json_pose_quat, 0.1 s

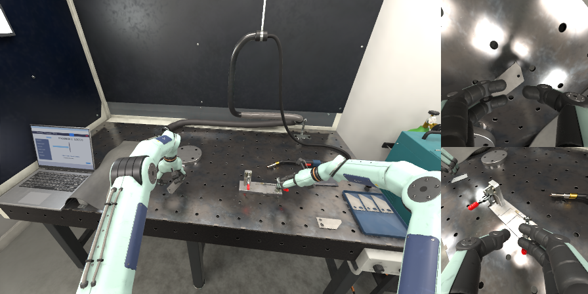R 793 -200 110, 40 56 -73, 69 -70 -16, 14, tips 0 -20 177, 15 17 178, -15 17 178. L 796 373 47, 9 16 -98, -58 81 8, 26, tips 0 25 158, 15 -23 160, -15 -23 160. Camera 59 11 786, 83 11 -55, 13 -99 0
{"right": {"position": [0.793, -0.200, 0.110], "rotation": [0.206, -0.871, -0.325, -0.307], "gripper": 0.014, "thumb": [0.000, -0.020, 0.177], "index": [0.015, 0.017, 0.178], "middle": [-0.015, 0.017, 0.178]}, "left": {"position": [0.796, 0.373, 0.047], "rotation": [0.068, -0.300, 0.949, 0.061], "gripper": 0.026, "thumb": [0.000, 0.025, 0.158], "index": [0.015, -0.023, 0.160], "middle": [-0.015, -0.023, 0.160]}}

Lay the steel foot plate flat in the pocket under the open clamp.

{"right": {"thumb": [0.000, -0.019, 0.177]}, "left": {"position": [0.795, 0.367, 0.050], "rotation": [0.058, -0.221, 0.972, 0.049], "middle": [-0.015, -0.024, 0.160]}}
